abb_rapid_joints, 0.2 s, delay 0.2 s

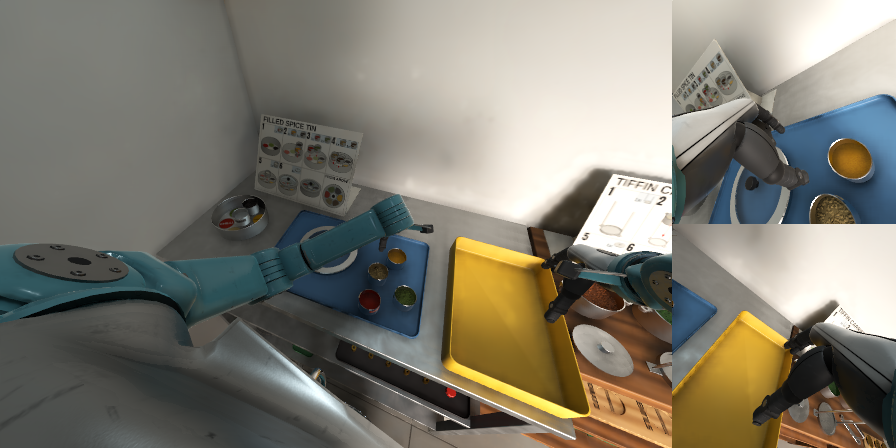R joints 46 29 -34 119 28 -104 43, 488 -179 224, 0 0 -100, 100 0 0, 96, tips 15 -12 123, 21 106 124, 4 106 125. L joints 37 13 -38 94 -7 -99 69, 538 173 101, 5 -1 -100, -79 -61 -3, 47, tips 15 -4 124, 15 -89 126, 6 -44 74. Torso joints 394. Base. Head 33 46. Camera 109 44 601, 58 38 -72, 54 -84 0
T_ROB_R: MoveAbsJ [45.7,29.3,-34.1,119.1,27.7,-104.3,43.3], vmax, fine, tool0;
T_ROB_R: g_MoveTo 96.0;
T_ROB_R: Set_thumb [15.0,-12.0,123.1];
T_ROB_R: Set_index [21.2,105.6,124.3];
T_ROB_R: Set_middle [4.0,106.3,125.3];
T_ROB_L: MoveAbsJ [37.2,12.8,-37.9,94.5,-6.6,-99.3,69.2], vmax, fine, tool0;
T_ROB_L: g_MoveTo 47.1;
T_ROB_L: Set_thumb [15.2,-4.1,124.4];
T_ROB_L: Set_index [14.7,-88.8,125.5];
T_ROB_L: Set_middle [6.0,-43.6,74.3];
Set_torso [394.0];
Set_base [0.0,0.0,0.0];
Set_head [33.0,46.3];

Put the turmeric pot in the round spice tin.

T_ROB_L: MoveAbsJ [40.8,5.0,-42.7,84.3,-6.4,-94.3,65.5], vmax, fine, tool0;
T_ROB_L: g_MoveTo 47.5;
T_ROB_L: Set_thumb [15.1,-3.9,124.4];
T_ROB_L: Set_index [14.7,-89.0,125.5];
T_ROB_L: Set_middle [6.0,-44.0,74.2];
Set_base [-0.2,0.2,0.0];
